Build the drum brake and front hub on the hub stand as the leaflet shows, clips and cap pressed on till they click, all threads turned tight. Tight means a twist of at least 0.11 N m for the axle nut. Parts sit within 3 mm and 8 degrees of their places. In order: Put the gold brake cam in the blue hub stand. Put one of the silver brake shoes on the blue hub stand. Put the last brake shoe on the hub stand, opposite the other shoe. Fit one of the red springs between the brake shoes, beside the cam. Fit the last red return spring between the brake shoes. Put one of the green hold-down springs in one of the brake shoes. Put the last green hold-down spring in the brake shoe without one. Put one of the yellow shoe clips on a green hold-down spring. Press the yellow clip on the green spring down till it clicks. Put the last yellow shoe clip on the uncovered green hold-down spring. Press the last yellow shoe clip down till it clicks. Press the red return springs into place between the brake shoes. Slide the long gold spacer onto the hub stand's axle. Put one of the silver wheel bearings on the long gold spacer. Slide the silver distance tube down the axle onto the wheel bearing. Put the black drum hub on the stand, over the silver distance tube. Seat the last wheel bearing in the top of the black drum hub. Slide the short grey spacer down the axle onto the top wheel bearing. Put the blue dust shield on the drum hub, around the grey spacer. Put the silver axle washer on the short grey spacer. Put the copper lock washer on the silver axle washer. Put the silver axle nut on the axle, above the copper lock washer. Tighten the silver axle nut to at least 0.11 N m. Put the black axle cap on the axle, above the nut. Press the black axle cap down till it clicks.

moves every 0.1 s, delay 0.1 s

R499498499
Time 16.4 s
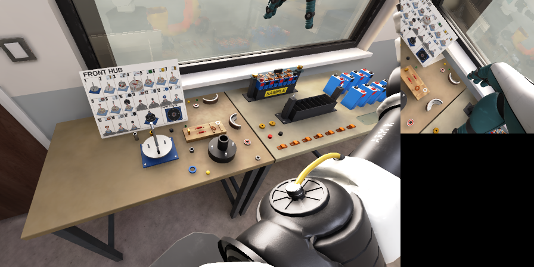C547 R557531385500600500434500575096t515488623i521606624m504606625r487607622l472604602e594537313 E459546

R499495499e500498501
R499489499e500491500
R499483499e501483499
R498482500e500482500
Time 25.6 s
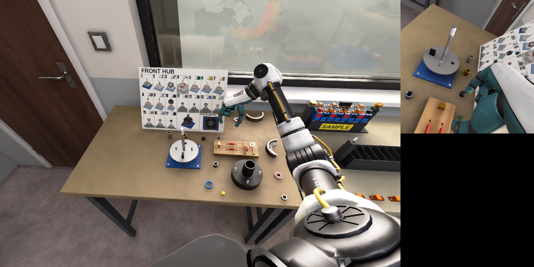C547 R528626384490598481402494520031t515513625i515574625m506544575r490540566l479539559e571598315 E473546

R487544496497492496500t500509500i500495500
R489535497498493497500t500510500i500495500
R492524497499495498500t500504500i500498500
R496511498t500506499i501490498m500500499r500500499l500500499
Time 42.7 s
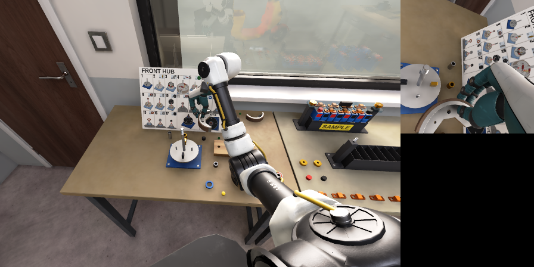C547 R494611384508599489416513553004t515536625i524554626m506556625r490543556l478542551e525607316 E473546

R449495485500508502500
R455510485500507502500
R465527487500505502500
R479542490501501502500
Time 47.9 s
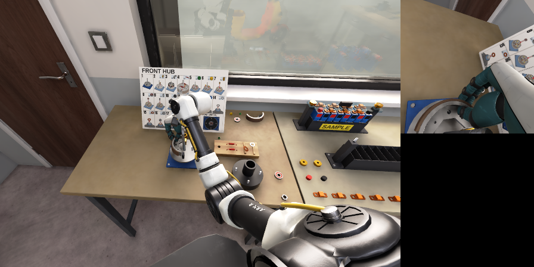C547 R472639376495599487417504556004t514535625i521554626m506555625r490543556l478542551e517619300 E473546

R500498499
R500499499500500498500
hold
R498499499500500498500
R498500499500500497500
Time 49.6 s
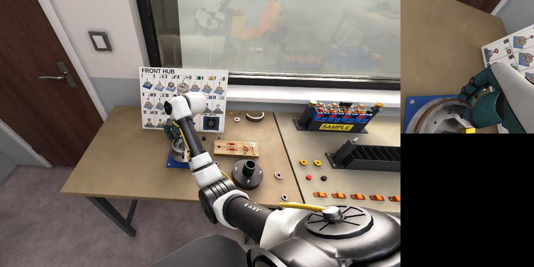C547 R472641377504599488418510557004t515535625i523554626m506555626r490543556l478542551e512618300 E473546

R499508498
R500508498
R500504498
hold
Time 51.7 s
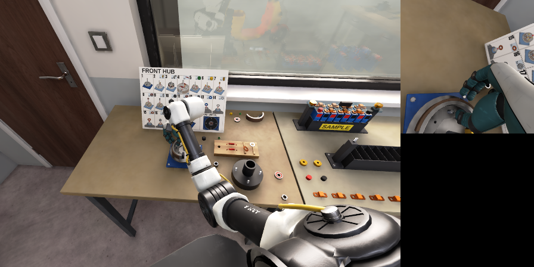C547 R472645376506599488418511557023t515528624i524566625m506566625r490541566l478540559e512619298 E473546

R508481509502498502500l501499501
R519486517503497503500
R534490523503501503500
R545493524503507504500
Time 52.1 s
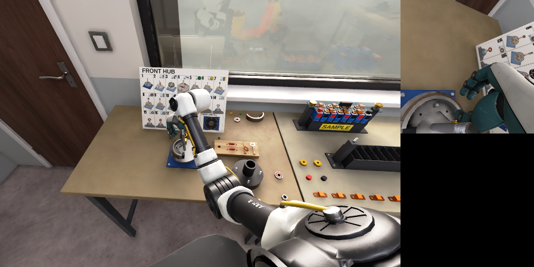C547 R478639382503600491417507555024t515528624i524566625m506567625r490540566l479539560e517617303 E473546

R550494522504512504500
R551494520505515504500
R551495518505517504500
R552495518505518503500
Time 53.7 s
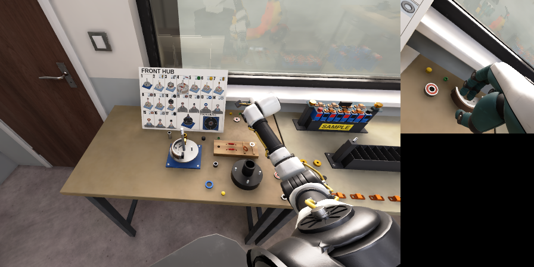C547 R564641418502597523517477596024t515528624i524566625m506567625r490540566l479539560e569612303 E473546

R527522518504518497500
R515520513502512498500
R505511507501506499500
R500503501
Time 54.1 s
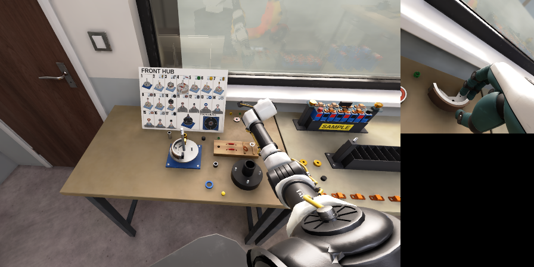C547 R575650425510596525537473589024t515528624i524566625m506567625r490540566l479539560e560610309 E473546

hold
hold
R492501502500499499500
R486505505500497499500
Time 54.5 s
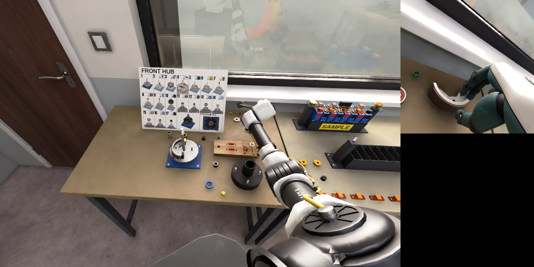C547 R575651425511596525538473589024t515528624i524566625m506567625r490540566l479539560e559610310 E473546

R486508505
R492508502
R497508499
R499507498
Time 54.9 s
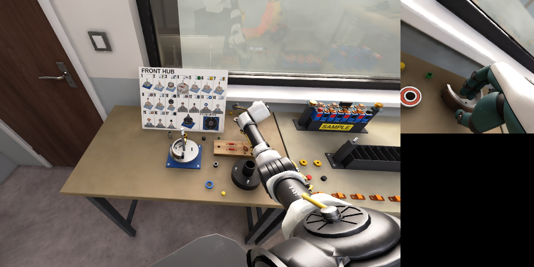C547 R570655427511596525535473590024t515528624i524566625m506567625r490540566l479539560e554610312 E473546

R500503498
hold
hold
Rt500504500i500496500m500495500
hold
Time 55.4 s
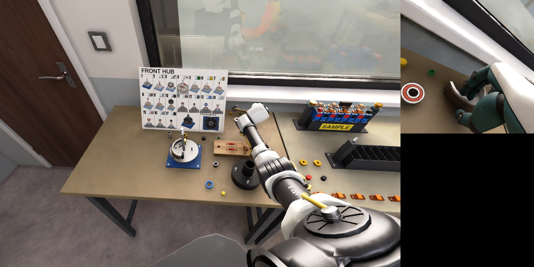C547 R570657427511596525535472590023t515528624i524566625m506566625r490540566l479539560e553610313 E473546

Rt500504500i500496500m500495500
Rt500504500i500496500m500494500
Ri500496500m500495500
Rt500503500i500496500m500499499
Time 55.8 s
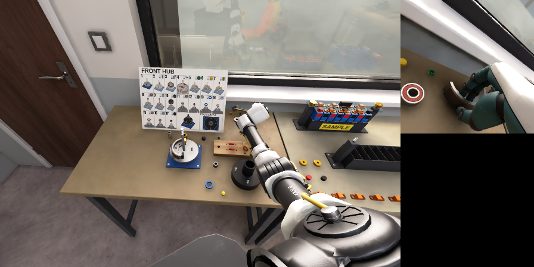C547 R570657427511596526535472589012t515533624i524560625m506560626r490540566l479539560e553610313 E473546

Rt500504500i500495500m500501499
Rt499500500i500499500m500498499
Rt500507498i499497499m500494499r500500499l500500499
Rt501514495i498494497m499491497r500500497l500500497
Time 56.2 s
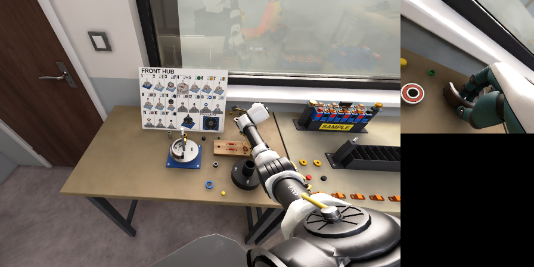C547 R570657427510596526535472589010t515534625i524558626m506559625r490540566l479539560e553610313 E473546

Rt502520492i498491496m499490495l501500497
Rt502519493r500500497
Ri499491497m500490496r500500497l501501497
hold
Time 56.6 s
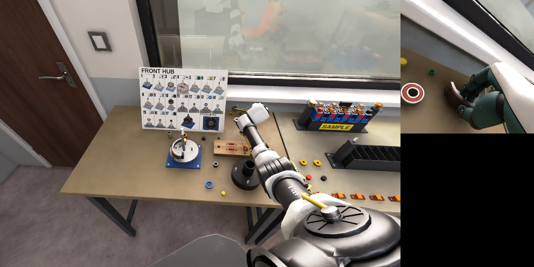C547 R570657427511596525535473590007t515536624i523557625m506557625r490540562l479539556e553610313 E473546

Rr500500497l500500498
R499497498500499500500r500500497l500500498
R496491494500497500500
R491484489500494500500r500501497l500501498
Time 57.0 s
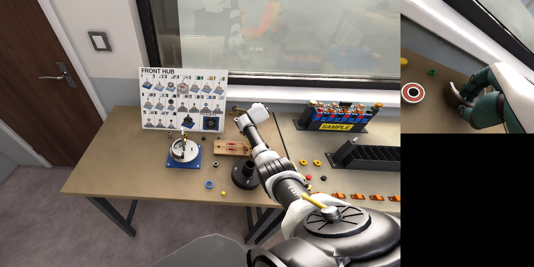C547 R570656426510596525533473590007t516535624i524557625m507557625r490540559l479540553e554610311 E473546

R481482479500489500500
R472484470500484500500
R466486464499481500500r499501499l500501499
R462484462498478500500
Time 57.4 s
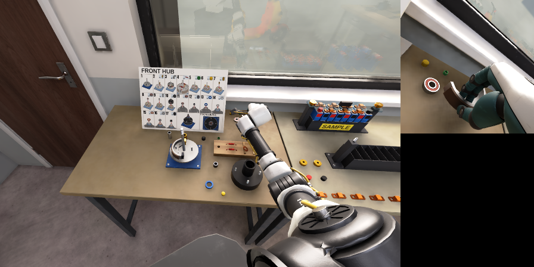C547 R561651418506596527518473595006t516535624i524557625m507557625r490541557l479540552e561615303 E473546

R460484462498477499500
R459484463499477499500r500502499
R458485463498477500500
R458485464498477500500
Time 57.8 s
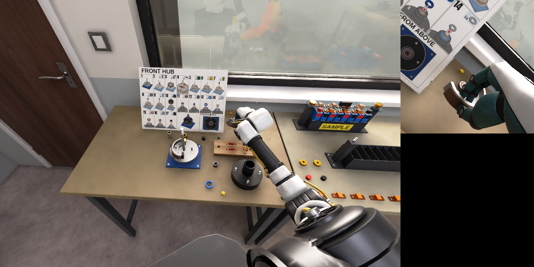C547 R542644401498597525482475595006t516535624i524557625m507557625r490543556l478541551e573618290 E473546

R457485465498477499500
R456486465499477499500
R456486466499478499500
R456487466498478499500
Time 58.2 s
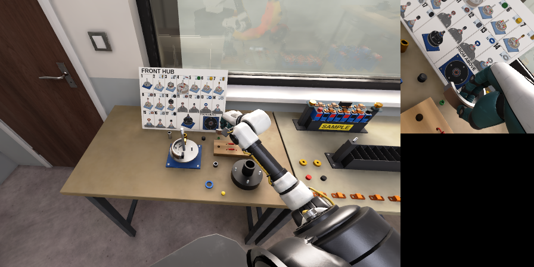C547 R524639386492597522452477585006t516535624i524557625m507557625r490543556l478541551e574620286 E473546

R455488466498478499500
R454490466499478499500
R454492467499479499500
R454495468499479499500
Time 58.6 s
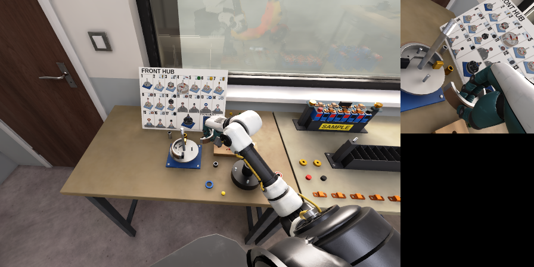C547 R508636373489598518431479569006t516535624i524557625m507557625r490543556l478541551e567624285 E473546

R460498473500483499500
R469502480500488499500
R481501487500493499500m498490495
hold
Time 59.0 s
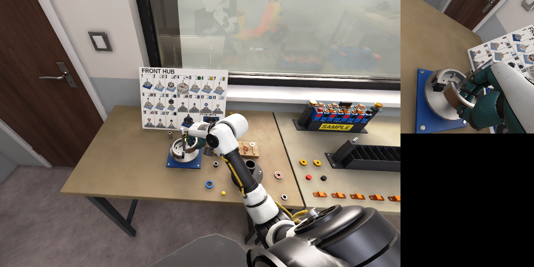C547 R493636363487598515417481552006t516535624i524557625m507557625r490543556l478541551e551630282 E473546

hold
hold
hold
hold
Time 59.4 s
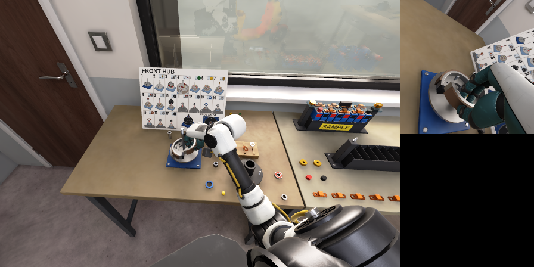C547 R493636363487598514416481552007t516535624i524557625m506557625r490543556l478541551e548630281 E473546

R498499499
hold
hold
R498501500499498498500
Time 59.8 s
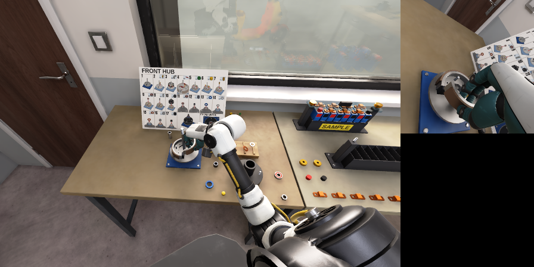C547 R493637363487598514416481552007t516535624i524557625m506557625r490543556l478541551e548630281 E473546

R498504500499496496500
R498503499499497497500
hold
R499500499
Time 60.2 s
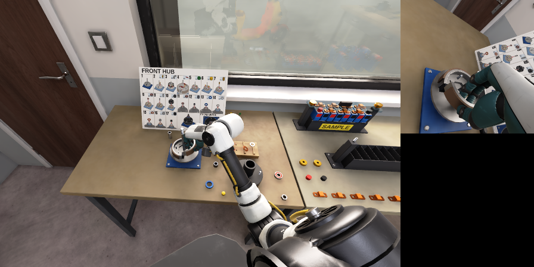C547 R492638363490599512414485549006t516535624i524557625m506556625r490543556l478541551e546630282 E473546

R499501499
R498501499
R498500499
hold
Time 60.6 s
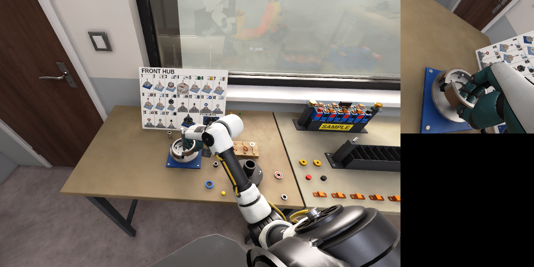C547 R492639363490599513414485549006t516535624i524557625m506556625r490543556l478541551e546630282 E473546

R498499500
R498500500
R498500501500500501500
R498500501500500502500
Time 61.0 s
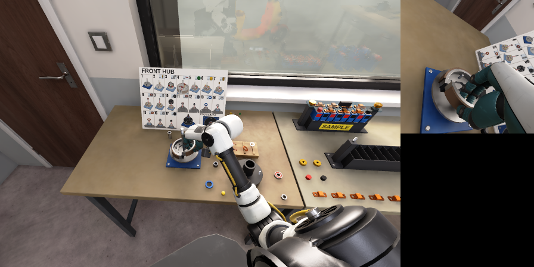C547 R492639363489599513414484549006t516535624i524557625m506555625r490543556l478541551e546631282 E473546

R499500501
R499501500500500502500
R499501500500500502500t500519493
R500500499500500503500
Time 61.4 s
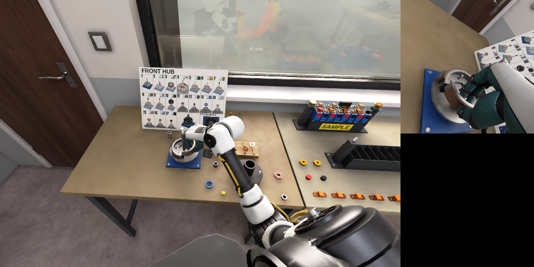C547 R492640363486598513415482549006t516535624i524557625m506556625r490543556l478541551e549630281 E473546

R500500499
hold
R499499499500500501500
hold
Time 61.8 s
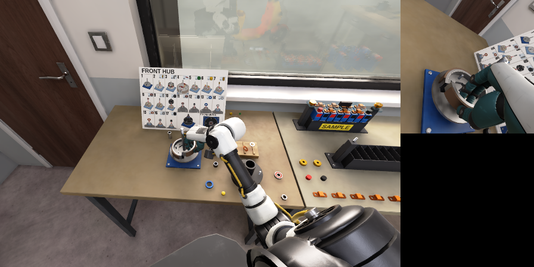C547 R492641363484598513415480549006t516535624i524557625m506556625r490543556l478541551e550630281 E473546

hold
R500500499502500501500
R500502498503500502500
R500504498
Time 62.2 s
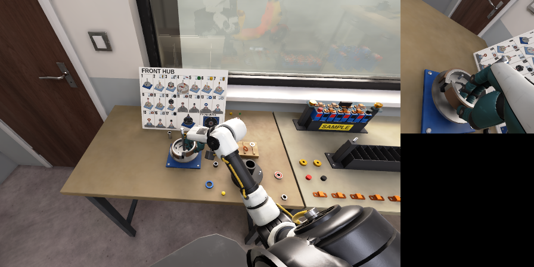C547 R492641363482597514415478549006t516535624i524557625m506556625r490543556l478541551e552630280 E473546

R499505499
R499507500
R499506499
R499503499
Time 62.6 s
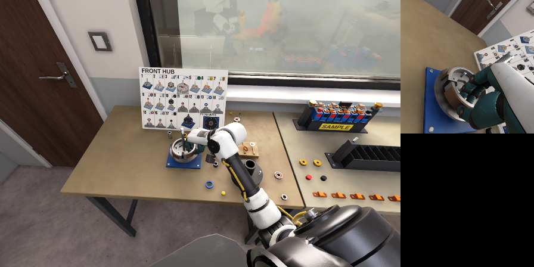C547 R492644363482597515416477548006t516535624i524557625m506556625r490543556l478541551e553630278 E473546

hold
hold
hold
R499499499t499510497i499496499m500495498
Rt499500500i500499500m500499500
